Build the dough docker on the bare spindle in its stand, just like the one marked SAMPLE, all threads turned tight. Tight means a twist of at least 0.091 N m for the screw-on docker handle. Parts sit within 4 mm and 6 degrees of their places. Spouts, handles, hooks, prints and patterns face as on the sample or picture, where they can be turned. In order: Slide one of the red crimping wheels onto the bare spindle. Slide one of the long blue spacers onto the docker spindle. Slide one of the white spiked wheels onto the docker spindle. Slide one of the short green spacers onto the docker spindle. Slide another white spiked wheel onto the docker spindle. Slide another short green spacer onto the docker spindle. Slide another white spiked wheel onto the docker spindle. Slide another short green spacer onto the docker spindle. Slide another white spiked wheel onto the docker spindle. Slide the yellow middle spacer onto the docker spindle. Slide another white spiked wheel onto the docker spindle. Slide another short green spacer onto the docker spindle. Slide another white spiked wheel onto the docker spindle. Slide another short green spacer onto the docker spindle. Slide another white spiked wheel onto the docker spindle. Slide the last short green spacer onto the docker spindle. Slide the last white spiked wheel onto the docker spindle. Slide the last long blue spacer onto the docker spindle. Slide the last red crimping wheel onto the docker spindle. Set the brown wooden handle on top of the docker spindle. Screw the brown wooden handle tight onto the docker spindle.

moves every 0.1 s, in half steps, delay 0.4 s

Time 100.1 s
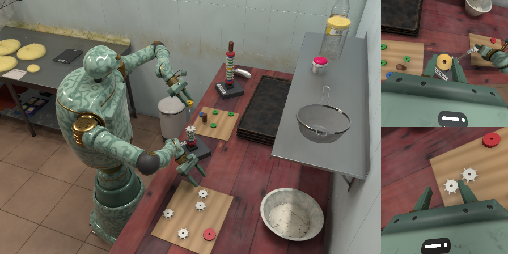C542 R500813496557571459441500419064e447735463 L489755586559569458446495416034e445725680

hold
hold
hold
hold
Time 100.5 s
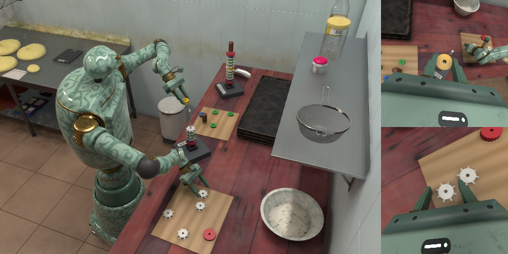C542 R502823491555571456437500422064e447741464 L485747579556569454440495420034e448721676

R500500500 L504500491
L509498480
L516496467
L520494460
L518496464
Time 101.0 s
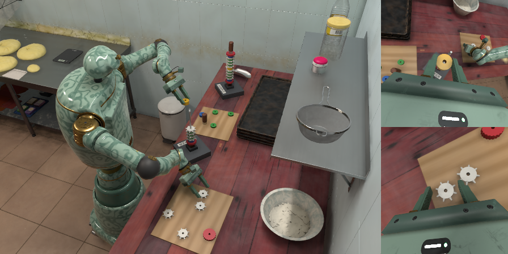C542 R502824491555571456437500422064e447742464 L485747579555570454440494420034e449721675

L514498473
L506502487499500497500
L501508496
hold
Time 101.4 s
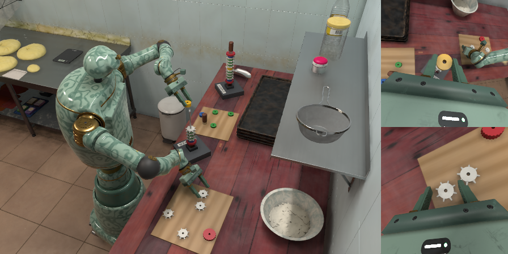C542 R502824491555571456437500422064e447742464 L488747573555570454440494420034e454720669

hold
L500500500
hold
hold
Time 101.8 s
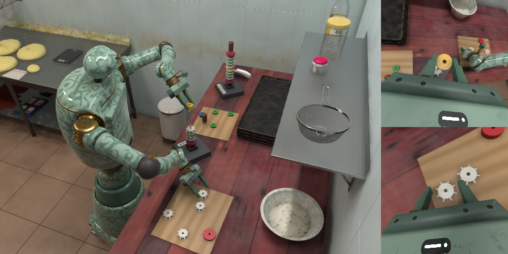C542 R502824491555571456437500422064e447742464 L490748569555569454440495420034e456721666

R500502500 L497504501
R500506500 L497508501
R500508500 L498510499
R499510502 L500510500
R497512501 L499510502
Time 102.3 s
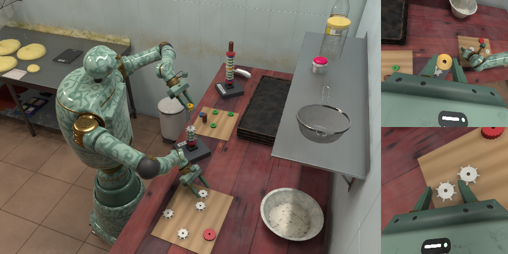C542 R502824491555571456437500422064e447742464 L490749569556569454440495420034e456722666

R498512499 L498512503
L498512503
L499510502
L499510502
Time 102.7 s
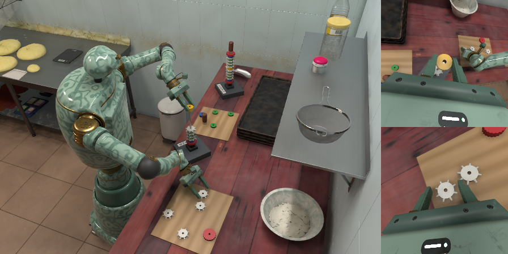C542 R502826492555571456437500422064e447743464 L490751569556569454440495420034e456723666

L499512502
L499510502
L500504500
hold
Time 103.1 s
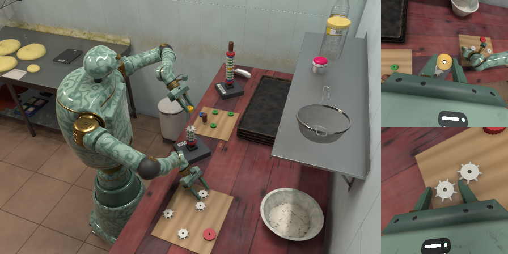C542 R502827491555571456437500422064e447744465 L490753570556569454440495420034e456724667

hold
R499500502498500499471 L498512499506500499500
L497530498508500498500e508504488
R500500500500500500500 L498554496508500498500e508520488
R498500499 L497572498e503538492
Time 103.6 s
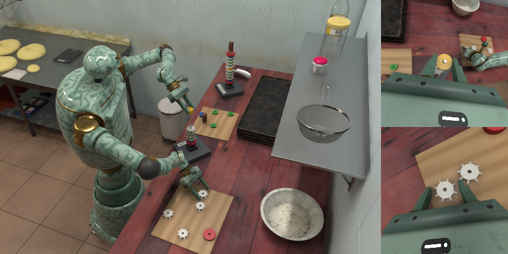C542 R502827491555571456437500422064e447744465 L490755570556569454440495420034e456726667

L497582501503500499500
R500500500500500500497 L497582501
R500500500500500500497 L497570501
R500500500500500500497 L497554501
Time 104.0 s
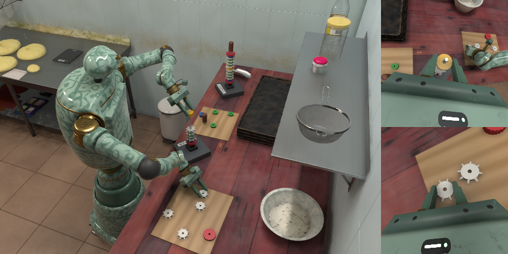C542 R502827491555571456437500422038e447744465 L490763569556571457440499420034e457730665

R497500501500500500497 L497532501
R497500501500500500497 L497518501
R498500499500500500497
R500500500500500500497 L500502500500500500513
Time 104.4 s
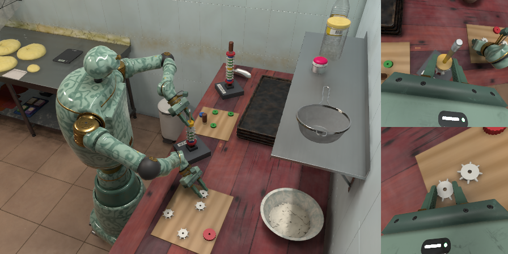C542 R502827491555570456437500422038e447744465 L490779569556571458440500420034e456739664

R500500500500500500497 L500502500500500500500
hold
hold
hold
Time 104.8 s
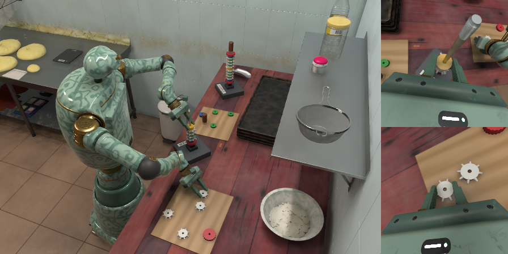C542 R502827492555570456437500422038e447745465 L490782569557571458440500420034e456741664

hold
R500480500500500500497 L490484508500502500500
R498458503 L481472516500506500500
R496430512500496500497e502454487 L481464535500514500500
R493412524500492500497 L485470553500522500500
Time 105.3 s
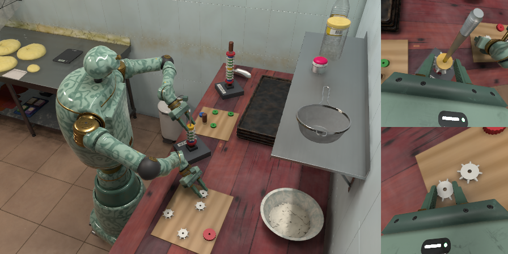C542 R502827492555570456437500422038e447745465 L490783569557571458440500420047e456741664

R490400539501486498497 L508490573500518500500
R485398553501482498497 L532516588500506500500
R484402565499478497500 L547532593500494500500
R482406572499476497500 L551538596500486500500
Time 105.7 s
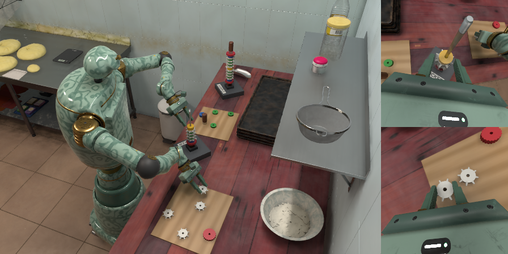C542 R501815494557571458440501420038e447736462 L487776576552571453433500426047e450736674

R480408578501474498500 L552540594500482500500
R479408580501474498500e510440521 L553540592500478500500
R480408578502474497500e507440525 L551542591500476500500
R479408580502472497500 L551544591500474500500
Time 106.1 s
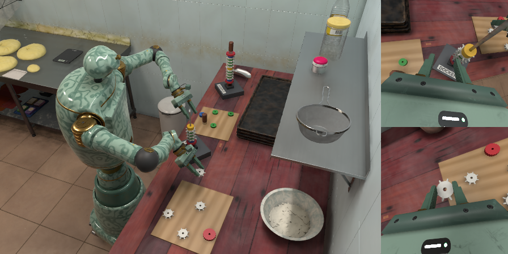C542 R498794507564570467452502412038e448726462 L495782594553571453434500425047e437735685

R479412580503472499500 L551546591500474500500
R478414582503472499500 L551544591501474498500
R478416585501472498500 L551544591501474498500
R476418591502472497500 L551546591502474501500
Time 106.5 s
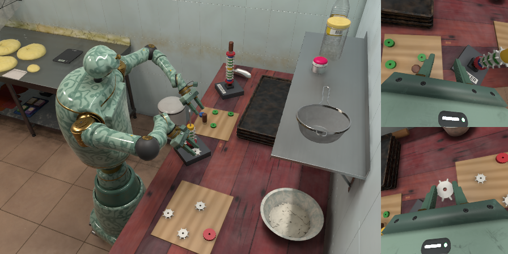C542 R494775523570569481470504405038e449714466 L507790614560571462447500415047e430736689

R477426596504470498500 L550548590502472501500
R482436600503470499500 L549550587501474498500
R493454598503476499500 L545556580501476498500
R502472592503482499500 L540562572500478500500
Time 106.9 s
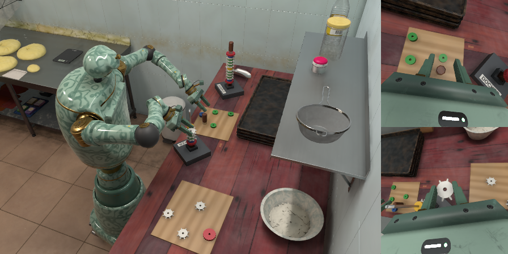C542 R490760539573569494488505401038e450705471 L516799630565571472461500408047e428737690

R512492574503488499500 L530564552500484500500
R516504550 L517556531501490498500
R512512525501498498500 L508542513501494498500
R504514508 L502528504
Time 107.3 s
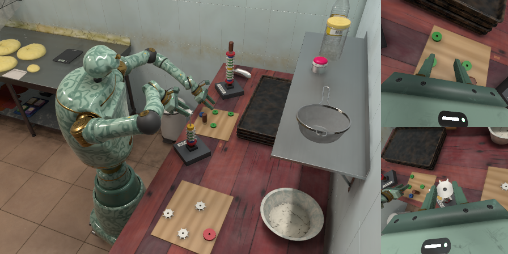C542 R488748559573568509506507400038e451699482 L526810648569571485478500402047e430741688

R500508500501500498497
L498502499
hold
R498500499
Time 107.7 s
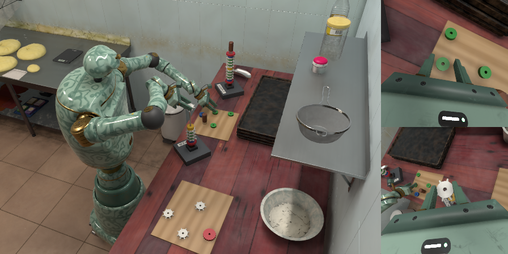C542 R491750568572568512510507401038e454701491 L530822654570571489485500401047e433747684

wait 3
R498502499 L500500500
R499506502 L502504501
R499510502 L503508499
R498510499 L500510500
R498510496 L500510500
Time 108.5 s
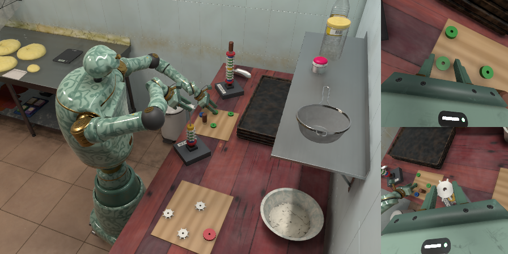C542 R491750568573567513510508401038e454702491 L530822654570571490485500401047e433748684

R498510496 L500510500
R498512499 L499508497
R498512499
R498510499
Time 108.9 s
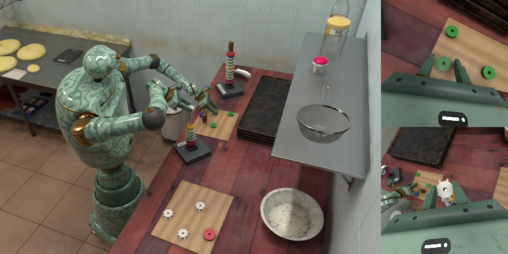C542 R491752568573568513510508401038e455703491 L530824654570571490485500401047e434749684

R499510497 L499498502
R498510499
R498506499
hold
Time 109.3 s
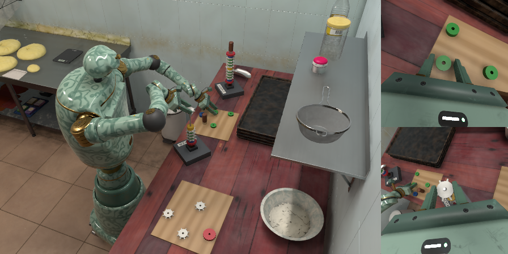C542 R490754568573568513510508401038e455704491 L530826654570571490485500401047e434750683

hold
R499510502496498502500 L500498500500500500483
R501522503492498504500
R499542504491500503500
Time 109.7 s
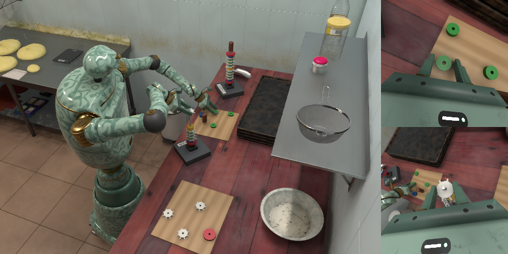C542 R490756568573567513510508401038e455705491 L530825654570571490485500401047e434750683

R499556504489500502500
R499568502
R498570499
R498562499
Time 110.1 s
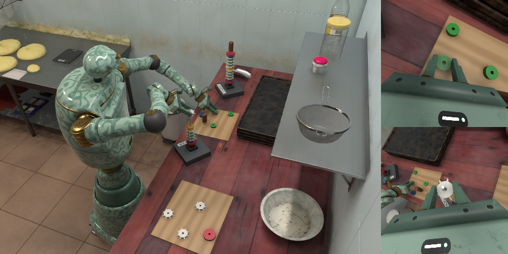C542 R491760568571569511511504401038e456707493 L530825654570571490485500401033e434750683

R498546499
R499528502
R497516501
hold
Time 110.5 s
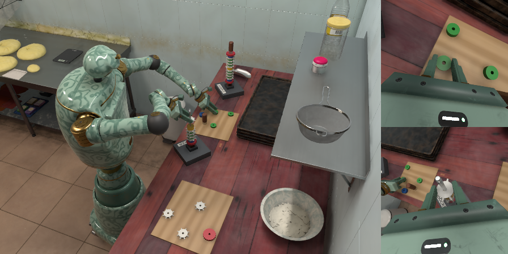C542 R491774568571570508511500401038e458715496 L530825654570571490485500401033e434750683

R498502499500500500526
hold
hold
hold
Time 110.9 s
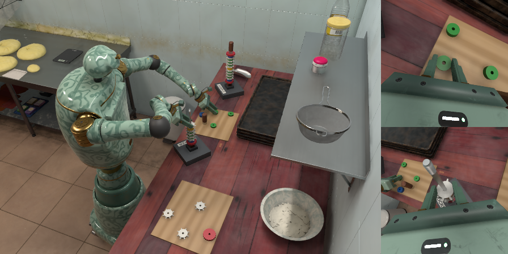C542 R491779569571570508510500401038e458718497 L530825654570571490485500401033e434750683

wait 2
R488488496 L498480499
R475478487 L496458495
R462476467500498500500 L491432484500502500500
R457482443500496500500 L487416474500506500500
